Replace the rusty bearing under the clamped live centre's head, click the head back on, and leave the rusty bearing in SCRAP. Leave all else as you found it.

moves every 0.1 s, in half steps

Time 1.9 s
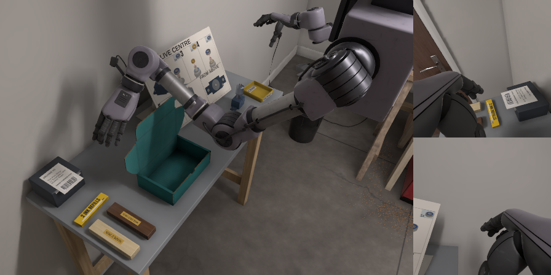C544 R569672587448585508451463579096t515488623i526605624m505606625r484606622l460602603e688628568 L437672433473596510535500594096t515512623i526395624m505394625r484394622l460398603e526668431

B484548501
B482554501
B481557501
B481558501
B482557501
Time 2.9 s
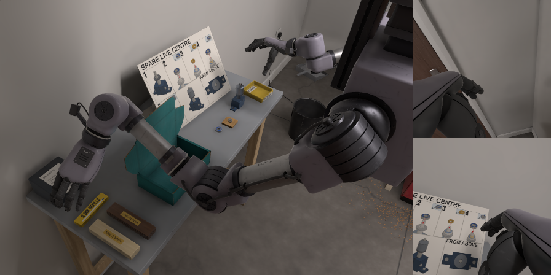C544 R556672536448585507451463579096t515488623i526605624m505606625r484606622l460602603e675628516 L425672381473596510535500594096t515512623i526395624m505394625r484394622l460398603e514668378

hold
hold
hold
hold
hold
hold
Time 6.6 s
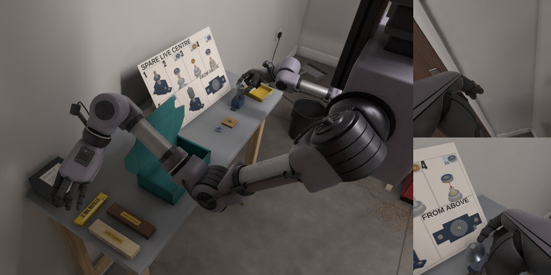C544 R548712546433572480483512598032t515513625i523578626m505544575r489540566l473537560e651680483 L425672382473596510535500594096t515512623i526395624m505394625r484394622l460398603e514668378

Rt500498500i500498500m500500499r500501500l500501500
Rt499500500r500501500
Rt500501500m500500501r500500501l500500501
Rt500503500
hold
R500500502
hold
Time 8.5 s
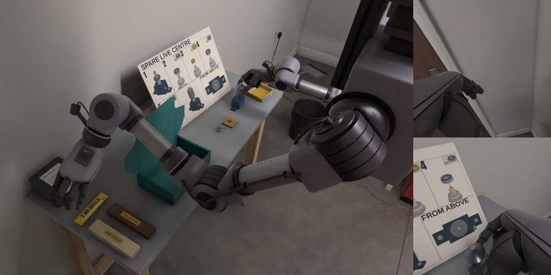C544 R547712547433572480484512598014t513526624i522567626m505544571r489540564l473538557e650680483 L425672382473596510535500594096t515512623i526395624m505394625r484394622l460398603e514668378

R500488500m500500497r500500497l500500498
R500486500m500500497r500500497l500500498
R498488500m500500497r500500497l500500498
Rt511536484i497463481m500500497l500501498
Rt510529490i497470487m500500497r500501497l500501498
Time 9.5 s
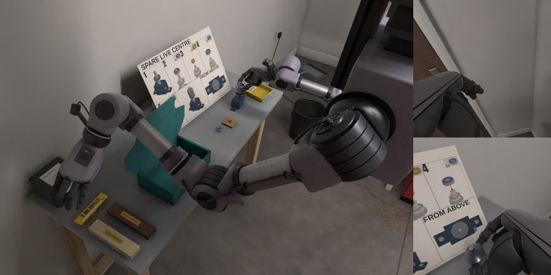C544 R547711547433572480484511598016t513524624i522568626m505544564r488541557l473539552e651679483 L425672382473596510535500594096t515512623i526395624m505394625r484394622l460398603e514668378

Rt498500500i500500499
hold
Rt500500499i500501500
Rt499497499i500503500
Rt501493499i500507500m500500504r500499503l500499503
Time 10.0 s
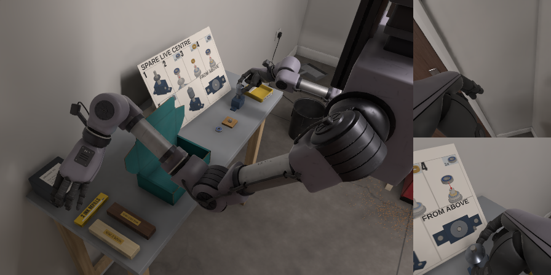C544 R548711547433572480484512598020t511522624i523571626m505544565r488541558l473539553e651679483 L425672382473596510535500594096t515512623i526395624m505394625r484394622l460398603e514668378

Rt503495500m500500506r500499505l500499504
Rt504502501i500498500m500500509r500499508l500499506
Rt503508501i499492500m500500506
Rt501510500i499489500
Rt501505499i500497499m500499500r500501500
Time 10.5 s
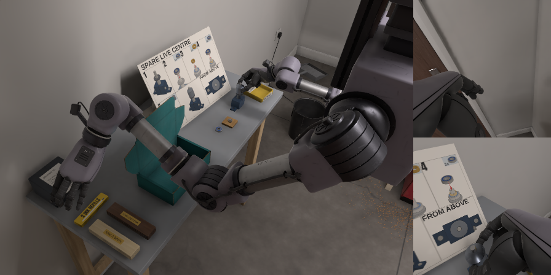C544 R548711547433572480484512598018t515524625i522569626m505544574r489540566l473538559e651679483 L425672382473596510535500594096t515512623i526395624m505394625r484394622l460398603e514668378

Rt501507498i500495498m500500497r500500497l500500498
R500492502
R500482502t501508499i500493499m500500497r500500497l500500497
R500470502t501507499m500500497r500500497
R500462500m500500497r500500497l500500498
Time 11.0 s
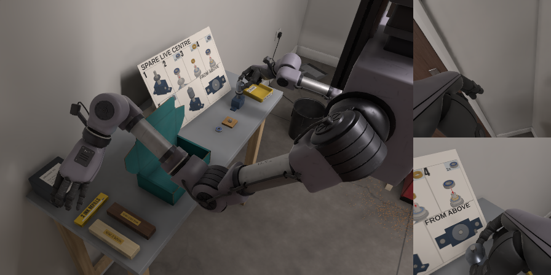C544 R548707547433572480484512598016t514525624i522569626m505543570r489540561l473538556e652678485 L425672382473596510535500594096t515512623i526395624m505394625r484394622l460398603e514668378

R503460497m500500497r500500497l500500498
R508464492
R529486474500506500500m500500497r500501498l500501498
R550512457500512500500
R556536448500514500500
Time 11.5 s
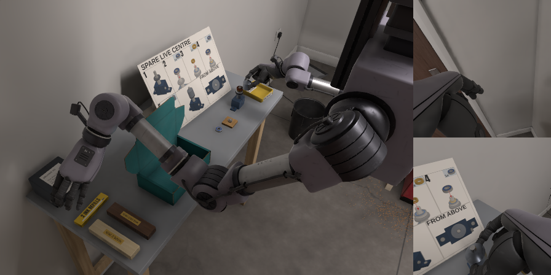C544 R555703540432572485490511599016t514525624i522569626m505544566r488541558l473539553e661675484 L425672382473596510535500594096t515512623i526395624m505394625r484394622l460398603e514668378

R548550454500514500500m500501499r500501499l500501499
R530560470500510500500
R516564485
R505564495500502502500
R502566499
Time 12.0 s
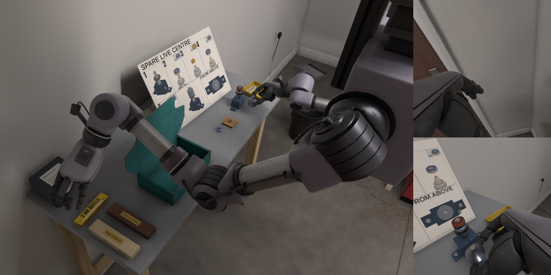C544 R561721535431572489496511599017t514525624i522569626m505545565r488542557l472539553e663679469 L425672382473596510535500594096t515512623i526395624m505394625r484394622l460398603e514668378

R500556498500502500500
R500540500
R500526502
R500516502
R502506500
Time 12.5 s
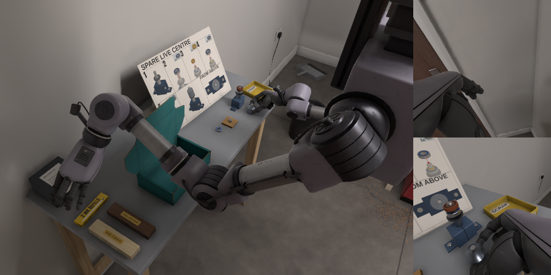C544 R561729535431572490497511599017t514525624i522569626m505545565r488542557l472539553e659682465 L425672382473596510535500594096t515512623i526395624m505394625r484394622l460398603e514668378

hold
R500500500
hold
R500500500
hold
Rt501504499i500496499
Rt500501500i500499500
Rt500499500i500501500
hold
Rt500499500i500501500
Rt500499500i500501500
Rt500495500i500504500
Rt500494500i500505500m500499504r500499504l500499503
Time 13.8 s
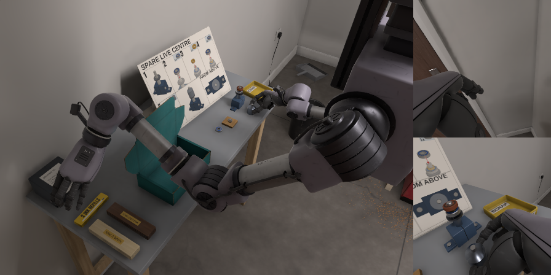C544 R561729535431572490497511599021t514522624i523572626m505545565r488542557l472539553e659682464 L425672382473596510535500594096t515512623i526395624m505394625r484394622l460398603e514668378

Rt501495500m500500506r500499505l500499504
Rm500500506r500499506l500499505
Rm500500505r500499505l500499504
Rm500499504
R504494501
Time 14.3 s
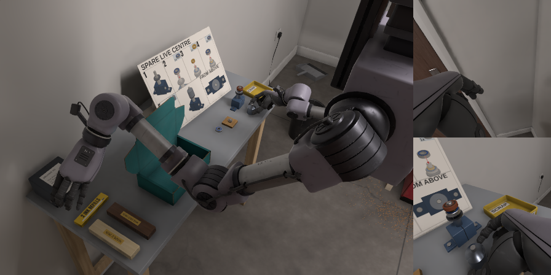C544 R561729535431572490497511599027t515517624i523576626m505544573r489540565l473538559e659682464 L425672382473596510535500594096t515512623i526395624m505394625r484394622l460398603e514668378

R510478500m500500501r500500501l500500501
R516460504500498498500
R516442512500496498500
R503434521500494498500
R482430531499490496500
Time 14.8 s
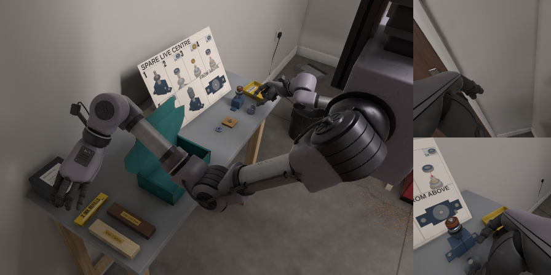C544 R564719536432573489495511599027t515517624i523576626m505543574r489540566l473538560e667675473 L425672382473596510535500594096t515512623i526395624m505394625r484394622l460398603e514668378

R460436535500488494500
R447448540501488494500
R444472535501490494500
R448498526501492496500
R459516515500496498500
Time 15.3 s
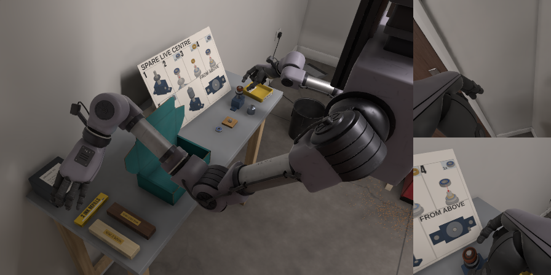C544 R551707546438576482485511598027t515517624i523576626m505543574r489540566l473538560e654677485 L425672382472596510535500594096t515512623i526395624m505394625r484394622l460398603e514668378

R474526504500498498500
R485522500
hold
hold
hold
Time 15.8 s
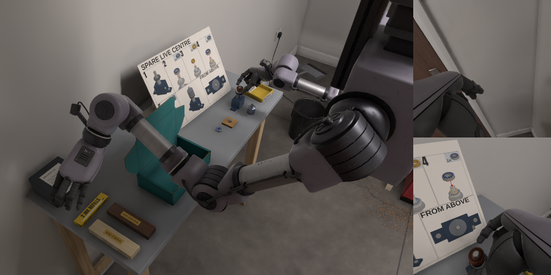C544 R547711547438577481484511598027t515517624i523576626m505543574r489540566l473538560e648680483 L425672382473596510535500594096t515512623i526395624m505394625r484394622l460398603e514668378

hold
R500504500t500503500i500496500
R500506500t500507500i499493500
Rt500510500i499490500
Rt500511500i499489500
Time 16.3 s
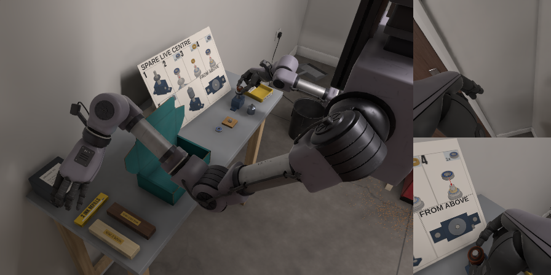C544 R548712547438577482484511598015t515525624i522568626m505543574r489540566l473538560e648681482 L425672382473596510535500594096t515512623i526395624m505394625r484394622l460398603e514668378

Rt500503500i499494500
R500498500t500499500i500498500
R500490500t501504499i500494498r500500499l500500499
R500482500t501511497i499489496m500500497r500500497l500500497
R500474500t501514496i499485494
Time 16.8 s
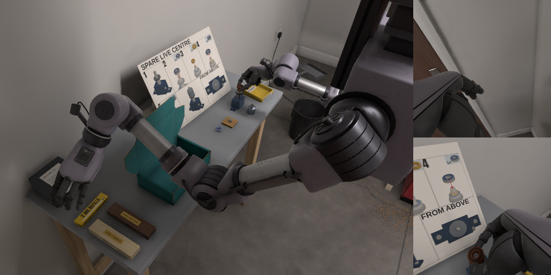C544 R548709547438577482484511598011t514527624i522564625m505544572r489540564l473538558e648680483 L425672382473596510535500594096t515512623i526395624m505394625r484394622l460398603e514668378

R502470500500500498500i499486495m500500497r500500497
R513478514502500492500t503514497i499486496m500500497r500500497l500500498
R524494529505500489500m500500497l500500498
R534514544507500481500m500500497r500500497l500500498
R541532549507500473500i499486495m500500497r500501497l500500498
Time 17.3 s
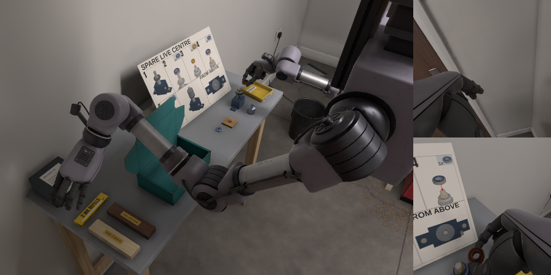C544 R554708554448584485486509599011t514527624i522563626m505544568r489540560l473538555e651676490 L425672382473596510535500594096t515512623i526395624m505394625r484394622l460398603e514668378

R544544554510500469500
R546550555510500469500m500500497r500501497l500501498
R538550545509500473500
R528548536508500477500
R520548526504500484500m500501498r500501499l500501499
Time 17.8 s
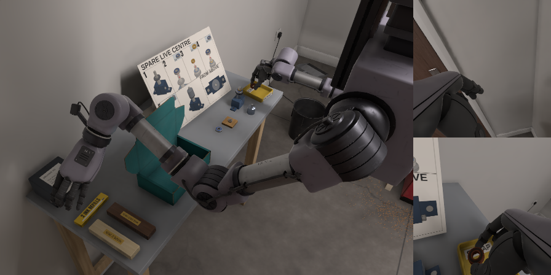C544 R565722567470595491487505599011t514527624i522563625m505544564r488541556l473539552e646676492 L425672382472596510535500594096t515512623i526395624m505394625r484394622l460398603e514668378

R516546518502500492500
R510542511503500495500
R505534505r500501500l500501499
R500518500
hold
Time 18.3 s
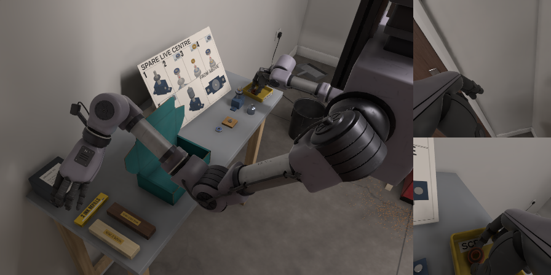C544 R567731569473596492487505599012t514527624i522563625m505545563r488543556l472540551e642678491 L425672382473596510535500594096t515512623i526395624m505394625r484394622l460398603e514668378

R500500500
hold
R502498500
R510484500
R516474502
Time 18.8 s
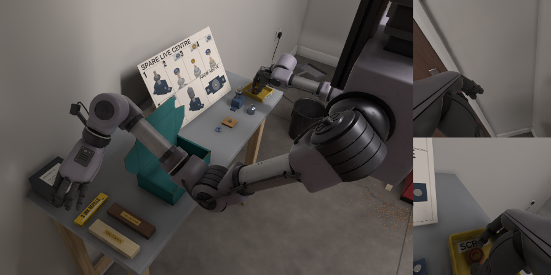C544 R568728569473596492487504599012t514527624i522563625m505545563r488543556l472540551e644678491 L425672382473596510535500594096t515512623i526395624m505394625r484394622l460398603e514668378

R514494503
R506520501
R500522498
hold
hold
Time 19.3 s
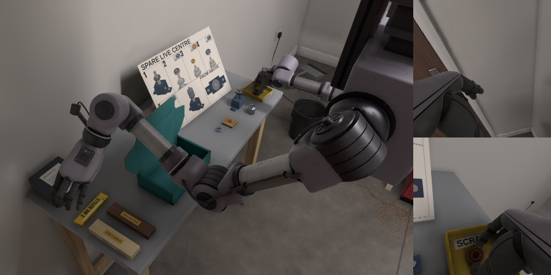C544 R570731569473596492487504599012t514527624i522563625m505545563r488543556l472540551e645677491 L425672382473596510535500594096t515512623i526395624m505394625r484394622l460398603e514668378

hold
Rt503511497i499490497
Rt501504499i500497499
Rt500499500i500501500
hold
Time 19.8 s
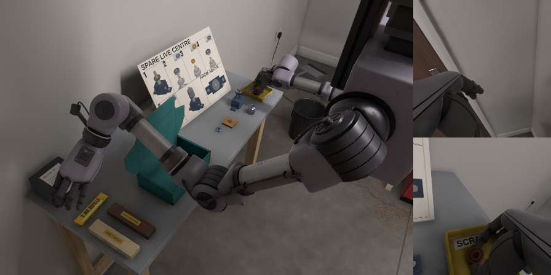C544 R570731569473596492487504599014t514526624i522565626m505545563r488543556l472540551e645677491 L425672382473596510535500594096t515512623i526395624m505394625r484394622l460398603e514668378

Rt500499500
Rt500499500i500501500
Rt500497500i500503500
Rt501493500i501508500m500499503r500499503l500499502
Rt501493500i501509500m500499507r500499505l500499504
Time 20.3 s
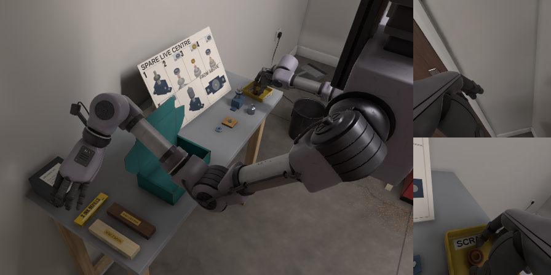C544 R570731569473596492487504599021t514521624i523570626m505544564r488542557l472540552e645677491 L425672382473596510535500594096t515512623i526395624m505394625r484394622l460398603e514668378

Rt501496500m500498507r500499505l500499504
Rm500500506r500499505l500499505
Rm500500505r500499505l500499504
R500496500r500498504l500499504
R500478500500498498500
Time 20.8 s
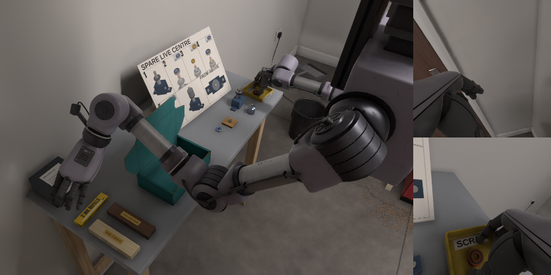C544 R570730569473596492487504599026t515518624i523575626m505543573r489540565l473538559e645677491 L425672382473596510535500594096t515512623i526395624m505394625r484394622l460398603e514668378

R499454498500492498500
R494432492500488498500
R489420485502484499500
R480424472502478499500
R473434460500474498500
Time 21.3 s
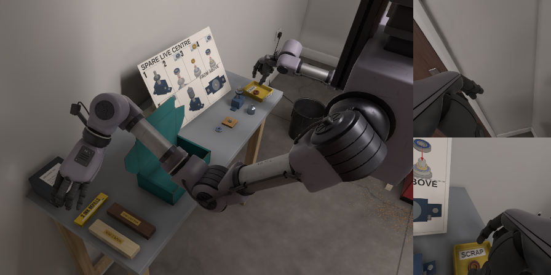C544 R566711564476597491472503596026t515518624i523575626m505543574r489540566l473538559e652671497 L425672382473596510535500594096t515512623i526395624m505394625r484394622l460398603e514668378

R463448450502468499500
R455460439502464499500
R448474429503462497500
R443482422503462497500
R439486415502462499500
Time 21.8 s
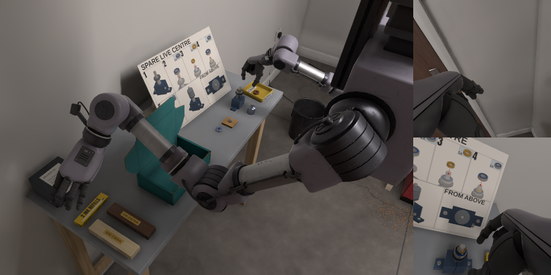C544 R555703548482598487444501583026t515518624i523575626m505543574r489540566l473538559e646676493 L425672382473596510535500594096t515512623i526395624m505394625r484394622l460398603e514668378

R441490415505462497500
R440490417505462497500
R440492417503464497500
R445500422503462497500
R450514430503462497500
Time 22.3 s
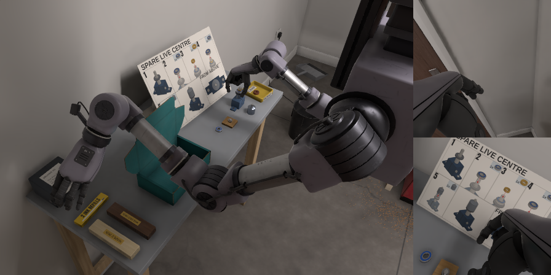C544 R538701523491599486416500555026t515518624i523575626m505543574r489540566l473538559e624687475 L425672382472596510535500594096t515512623i526395624m505394625r484394622l460398603e514668378

R459534442503468497500
R463554450502472499500
R474574463502478499500
R487582478500486500500
R494568490500490500500
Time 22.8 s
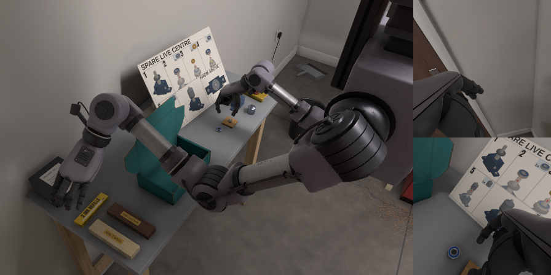C544 R530719512495599486407501536026t515518624i523575626m505543574r489540566l473538559e616689462 L425672382473596510535500594096t515512623i526395624m505394625r484394622l460398603e514668378

R499546498
R500524500
hold
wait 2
Rt500499500i500501500
Rt500493501i501509501
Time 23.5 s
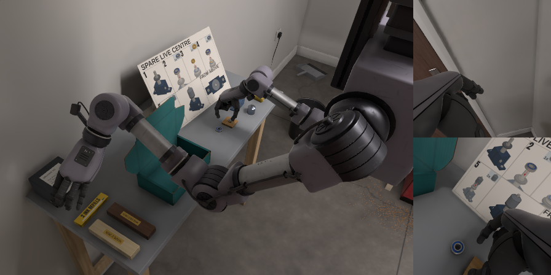C544 R530723512495599487406500535026t515518624i523576626m505543574r489540566l473538559e617689461 L425672382473596510535500594096t515512623i526395624m505394625r484394622l460398603e514668378

Rt500482501i502519501
Rt500474499i502524499
Rt500477498i502519498
Ri501512498
hold
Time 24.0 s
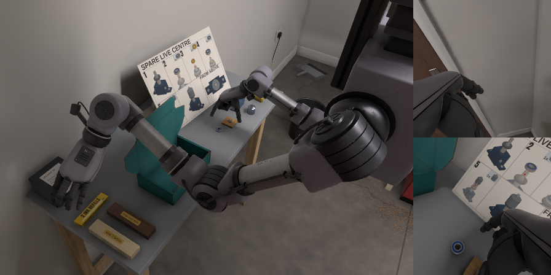C544 R530723512495599487406500535069t515489624i526603625m505543574r489540566l473538559e617689461 L425672382473596510535500594096t515512623i526395624m505394625r484394622l460398603e514668378

hold
Rt500499500
hold
R499504498500498500500t500507501i499497501
R494510492t500511501i499493501
R490512489500496500500t500514501i499490501
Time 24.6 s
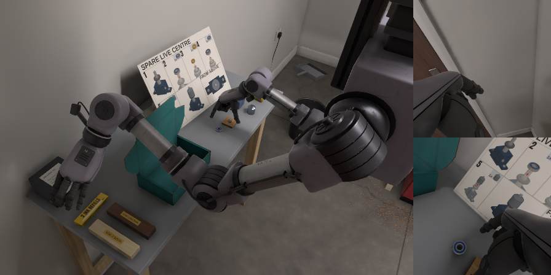C544 R529725511496599487406500534061t515495624i525599626m505543574r489540566l473538559e616689460 L425672382473596510535500594096t515512623i526395624m505394625r484394622l460398603e514668378

R490514489500494500500i499490500
R490514491500492500500i499491498
R489516487500492500500t500502499i499490493
R487518486500492500500t500501496i499490489
R489518487500492500500t500505492i499490486
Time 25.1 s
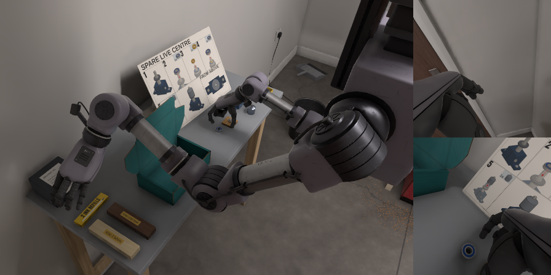C544 R526729508497599486404500527042t515505624i524582617m505543574r489540566l473538559e613689458 L425672382473596510535500594096t515512623i526395624m505394625r484394622l460398603e514668378

R490518491500492500500t500508488i499491490
R492520492500494500500t501509486i500496495
R492520492500496500500t501510490i500496499
R495518495t500501501
R497518497500498500500t500502503i500493499m500500499r500501499l500500499
